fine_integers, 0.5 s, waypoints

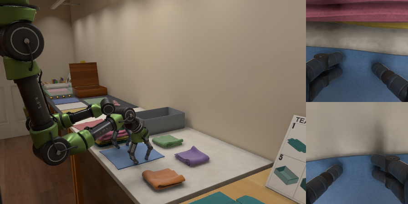R 540 -103 22, 0 0 -100, -100 -4 0, 39, tips 0 -29 146, 12 27 147, -12 28 147. L 531 115 22, 0 0 -100, 100 4 0, 40, tips 0 29 145, 12 -28 147, -12 -28 147. Base. Camera 64 -1133 538, 46 86 -21, 88 -47 -3
53956,-10267,2183,22617,-21794,74,3926,0,-2869,14576,1151,2746,14690,-1152,2789,14668,53057,11450,2211,-21787,-22610,22,3984,0,2922,14546,1151,-2776,14665,-1152,-2768,14681,0,0,0

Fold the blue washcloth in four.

53877,-10239,1500,22638,-21809,110,3908,0,-2813,14572,1152,2760,14685,-1152,2767,14661,53120,11441,1521,-21796,-22623,11,3982,0,2929,14541,1152,-2762,14659,-1152,-2755,14675,0,13,0
